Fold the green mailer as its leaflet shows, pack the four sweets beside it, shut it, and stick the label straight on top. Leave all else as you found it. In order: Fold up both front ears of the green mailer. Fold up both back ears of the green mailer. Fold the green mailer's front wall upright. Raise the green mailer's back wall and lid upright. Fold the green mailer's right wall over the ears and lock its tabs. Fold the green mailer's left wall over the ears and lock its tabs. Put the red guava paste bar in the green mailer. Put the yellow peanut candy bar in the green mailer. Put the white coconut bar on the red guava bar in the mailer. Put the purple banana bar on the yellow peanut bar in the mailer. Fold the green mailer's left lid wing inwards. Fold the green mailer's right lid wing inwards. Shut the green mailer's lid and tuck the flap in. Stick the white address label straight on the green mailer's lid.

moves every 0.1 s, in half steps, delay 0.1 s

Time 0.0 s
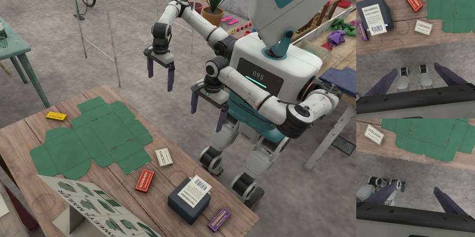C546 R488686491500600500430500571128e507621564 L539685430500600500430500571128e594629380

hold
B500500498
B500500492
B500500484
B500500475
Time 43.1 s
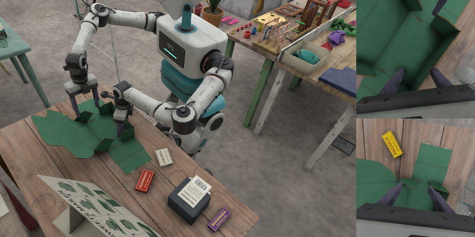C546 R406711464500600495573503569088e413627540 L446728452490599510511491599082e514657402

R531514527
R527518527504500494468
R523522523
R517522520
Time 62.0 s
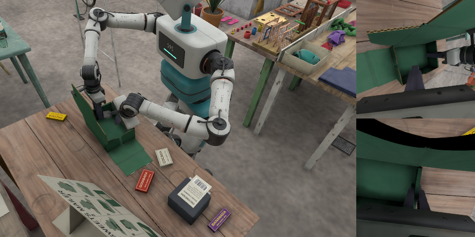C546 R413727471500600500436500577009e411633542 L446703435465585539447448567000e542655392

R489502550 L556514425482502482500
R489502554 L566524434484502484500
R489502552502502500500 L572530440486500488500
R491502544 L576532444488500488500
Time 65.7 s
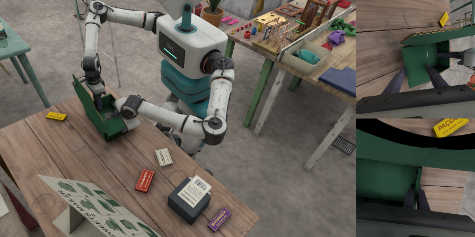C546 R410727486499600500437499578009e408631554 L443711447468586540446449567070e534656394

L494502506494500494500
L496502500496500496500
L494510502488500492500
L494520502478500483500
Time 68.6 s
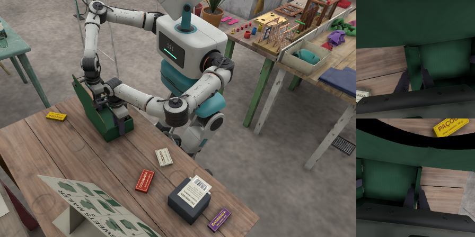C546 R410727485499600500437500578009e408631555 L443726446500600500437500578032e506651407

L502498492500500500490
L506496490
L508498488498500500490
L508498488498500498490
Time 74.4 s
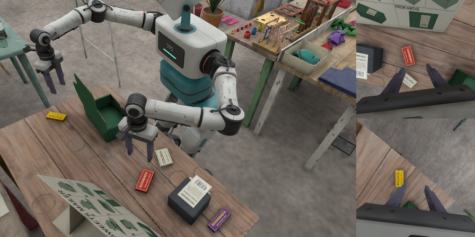C546 R363700483500600500524500597062e404627542 L476700390500600500405500533072e551642389

B520501528
hold
R500496506 L500496504
hold
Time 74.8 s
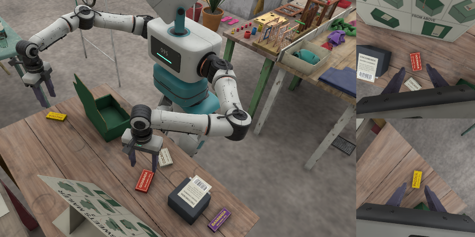C546 R361700467500600501518499598062e399627532 L479701381500600500403500526072e554642387

R500500500
hold
hold
hold
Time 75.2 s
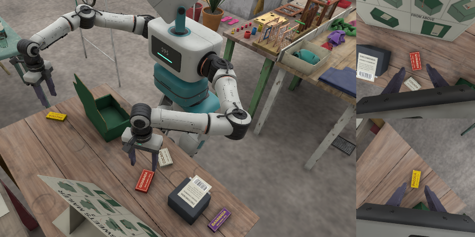C546 R361700468500600500518500598062e399627532 L479700382500600500404500526072e554642387

hold
R500542500500500500497 L500542500500500500497
R498584500 L500584502500498500496
R498600500 L500598500
R498590500498500500497 L500590500
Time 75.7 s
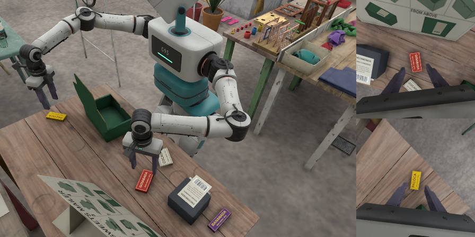C546 R361712468500600500518500598059e398634532 L479712382500600500403500526072e554647387

R500578502 L500578502500500502497
R500566500500500500497 L500566502
R500544500 L500542500500500500497
R500522500500500500497 L500522500
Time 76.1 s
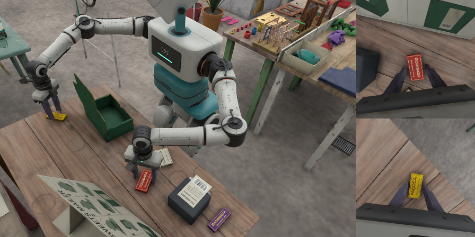C546 R361728468500600500518500598053e398641530 L479728382500600500403500526062e554652387

R500506500 L500508500498500500497
R500502500500500500497
L500500500500500500497
R500500500500500500497
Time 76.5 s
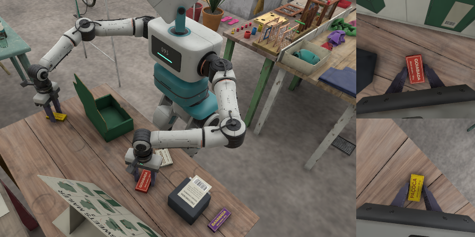C546 R361730468500600500518500598047e398642530 L479730382500600500403500526056e554653387

L500498500500500500497
R500500500500500500497
L500500498500500500497
R500500500500500500497
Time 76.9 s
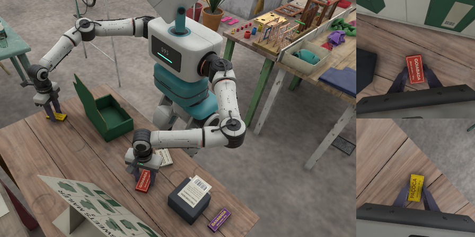C546 R361730468500600500518500598041e398642530 L479729382500600500403500526050e554653387

R502498500 L500500500500500500497
hold
R500498500
hold
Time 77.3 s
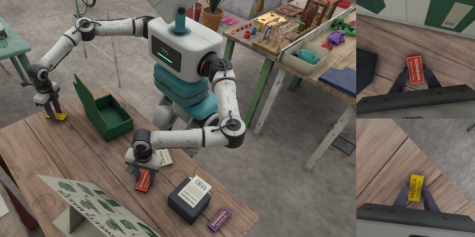C546 R361729468500600500518500598040e397642530 L479729382500600500403500526049e554653387

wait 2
R500458500 L500456500
R500416500 L500412500
R500396500e506444512 L500390502e504456498
R502406502500498500500 L498400510500502500500e498460500
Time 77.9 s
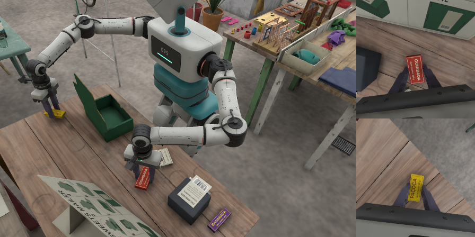C546 R361718468500600500518500598040e398634532 L479717382500600500403500526049e554647387

R504424502500482500500 L487428536500506500500e488474500
R510444506500464500500 L474458569500512500500e472482501
R514468506500450500500e500486514 L468480589500516500500
R516486504502442500500 L464492593500518498500
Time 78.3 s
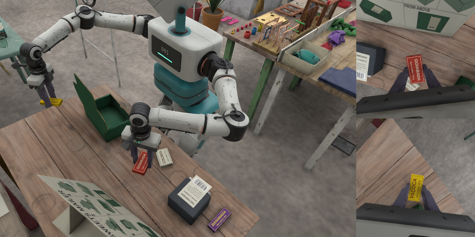C546 R362703469500600500500500600040e398628535 L476704393500600499405500532049e549642387

R518492500500440500500 L459496595502520500500
R522504501500440500500 L459502595502522500500
R524508499500440500500 L456496593502522500500
R524510497500444500500 L454496591500522500500
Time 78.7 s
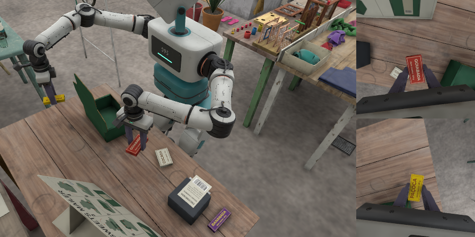C546 R367702469500600500456500590040e398628538 L467703413500600500411500546049e535641389

R516506496500464498500 L448498589500522500500
L444500587502522500500
L438500582502522500500
L434498578500522502500
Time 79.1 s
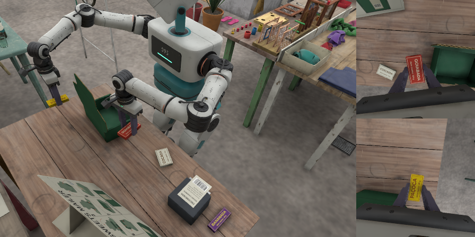C546 R369703468500600500437500578040e397628538 L456703433501600500420501560049e517641395

L430500576500522502500
L428502572500522502500
L424506566500522502500
L426514560502520502500
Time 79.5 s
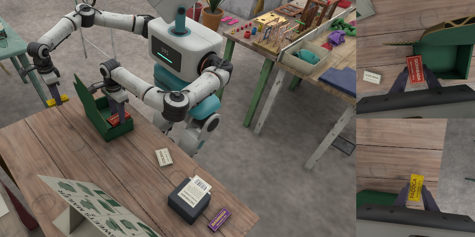C546 R369703468500600500438500578040e397628538 L440704449500600499431501573049e499641407

L451548541502512500500
L478582517
L492600502500502502500
L498596500
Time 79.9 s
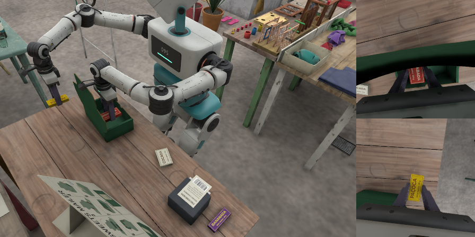C546 R369703468500600500438500578040e397628538 L431716456501600500437500578049e492649414

L500566500
L500532500500500502518
L500512500
hold
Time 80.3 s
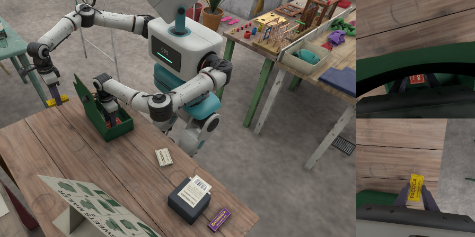C546 R369703468500600500438500578040e397628538 L431729456500600500438500578049e493654414

hold
hold
hold
hold
hold
